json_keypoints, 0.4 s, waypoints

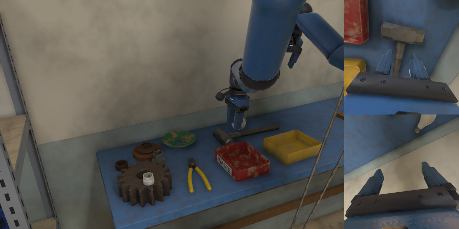R 615 -216 271, 42 0 -91, 24 96 11, 94. L 567 16 77, 8 7 -99, 100 0 8, 44. Base. Camera -359 586 595, 87 -30 -40, -35 -93 -7
{"right": {"points": [564.3, -216.4, 379.6, 601.3, -271.2, 264.4, 628.5, -161.2, 277.2]}, "left": {"points": [557.3, 8.3, 196.4, 598.8, 16.3, 79.6, 535.3, 16.5, 74.4]}, "base": [0.0, 0.0, 0.000]}

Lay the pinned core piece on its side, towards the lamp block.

{"right": {"points": [564.4, -216.4, 379.2, 601.4, -271.2, 264.0, 628.6, -161.2, 276.8]}, "left": {"points": [529.0, 67.0, 201.7, 567.1, 85.5, 85.0, 507.8, 62.7, 79.4]}, "base": [0.0, 0.1, 0.000]}
